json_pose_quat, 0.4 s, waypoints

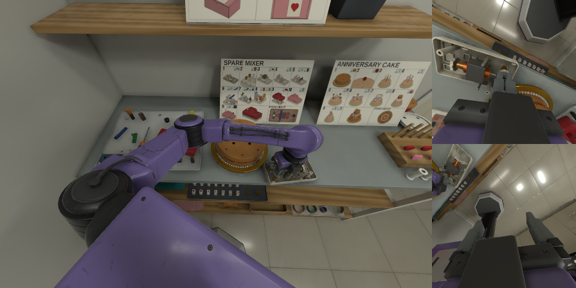R 341 -319 375, 0 0 -100, 0 -100 0, 94. L 459 -40 70, 0 0 -100, -70 71 0, 7. Base. Head 31 55. Camera 112 37 624, 49 29 -82, 52 -86 0
{"right": {"position": [0.341, -0.319, 0.375], "rotation": [0.000, -1.000, 0.000, 0.000], "gripper": 0.094}, "left": {"position": [0.459, -0.040, 0.070], "rotation": [0.002, -0.379, 0.926, 0.002], "gripper": 0.007}, "base": [0.000, 0.000, 0.000], "head": [0.542, 0.962]}

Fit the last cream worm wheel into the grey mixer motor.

{"left": {"position": [0.458, -0.040, 0.066], "gripper": 0.000}, "base": [0.000, 0.000, 0.001], "head": [0.539, 0.962]}
